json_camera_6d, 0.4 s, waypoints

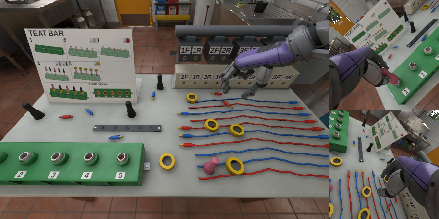R 201 -51 359, 0 64 76, -80 -45 38, 32, tips 15 24 124, 24 71 125, 7 71 125, -10 40 66. L -478 69 286, 0 65 76, -27 74 -62, 18, tips 15 -30 124, 24 -63 125, 6 -63 125, -10 -40 64. Base. Head 0 50. Camera 1244, 0 -64 -77
{"right": {"position": [0.201, -0.051, 0.359], "rotation": [-0.594, 0.616, -0.517, -0.805, -0.453, 0.385], "gripper": 0.032, "thumb": [0.015, 0.024, 0.124], "index": [0.024, 0.071, 0.125], "middle": [0.007, 0.071, 0.125], "ring": [-0.010, 0.040, 0.066]}, "left": {"position": [-0.478, 0.069, 0.286], "rotation": [0.963, 0.207, -0.175, -0.271, 0.736, -0.621], "gripper": 0.018, "thumb": [0.015, -0.030, 0.124], "index": [0.024, -0.063, 0.125], "middle": [0.006, -0.063, 0.125], "ring": [-0.010, -0.040, 0.064]}, "base": [0.000, 0.000, 0.000], "head": [0.000, 0.871]}

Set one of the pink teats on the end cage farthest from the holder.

{"right": {"position": [0.201, -0.051, 0.358], "rotation": [-0.594, 0.616, -0.517, -0.805, -0.452, 0.385], "gripper": 0.032, "thumb": [0.015, 0.024, 0.124], "index": [0.024, 0.071, 0.125], "middle": [0.007, 0.071, 0.125], "ring": [-0.010, 0.040, 0.066]}, "left": {"position": [-0.479, 0.090, 0.311], "rotation": [0.962, 0.206, -0.177, -0.272, 0.730, -0.627], "gripper": 0.015, "thumb": [0.016, -0.032, 0.124], "index": [0.024, -0.063, 0.125], "middle": [0.006, -0.063, 0.125], "ring": [-0.010, -0.040, 0.064]}, "base": [0.000, 0.000, 0.000], "head": [0.000, 0.871]}
